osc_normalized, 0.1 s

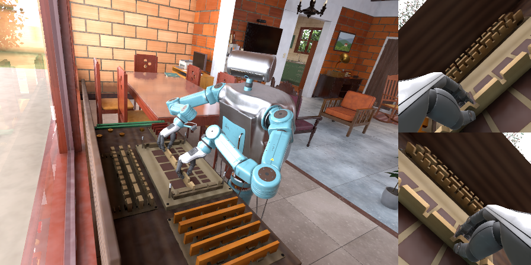R 471 -122 32, 6 -1 -100, 100 -1 6, 8, tips 16 35 124, 25 57 126, 7 58 126. L 472 122 31, 6 0 -100, -100 1 -6, 8, tips 15 -35 124, 24 -58 126, 7 -58 125. Base. Camera 849 825 586, -47 -79 -40, -88 46 13

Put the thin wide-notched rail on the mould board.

[0.008, -0.002, 0.051, 0.000, 0.000, 0.000, 0.77, -0.001, -0.007, 0.000, 0.000, 0.007, 0.000, 0.000, 0.007, 0.001, 0.005, 0.003, 0.051, 0.000, 0.000, 0.000, 0.77, 0.000, 0.007, 0.001, 0.000, -0.007, 0.001, 0.000, -0.007, 0.000, 0.000, 0.000, 0.000]
